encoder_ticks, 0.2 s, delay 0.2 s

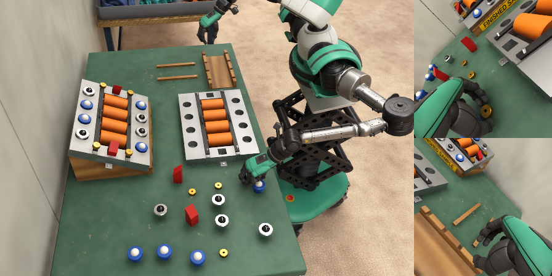R joints 77 87 -50 128 82 -70 28, 463 -281 140, 0 0 -100, 97 25 0, 24, tips 15 27 124, 24 66 125, 6 66 126, -10 40 66, -21 39 59. L joints 85 116 -87 124 80 -39 13, 394 466 11, 1 1 -100, -100 0 -1, 32, tips 16 -23 124, 24 -70 125, 6 -71 125, -10 -40 66, -22 -40 59. Torso joints 188. Base. Camera 657 1311 1061, -8 -71 -70, -99 12 0
2920,3039,1479,3508,2975,1255,2369,24,15,27,124,24,66,125,6,66,126,-10,40,66,-21,39,59,3009,3367,1054,3459,2962,1607,2198,32,16,-23,124,24,-70,125,6,-71,125,-10,-40,66,-22,-40,59,188,0,0,2048

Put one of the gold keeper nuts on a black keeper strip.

2919,3036,1478,3508,2972,1254,2371,24,15,28,124,24,66,125,6,66,126,-10,40,66,-21,39,59,3069,3364,1004,3456,2949,1588,2190,28,15,-27,125,24,-66,125,6,-67,125,-10,-40,66,-22,-40,60,188,0,0,2048
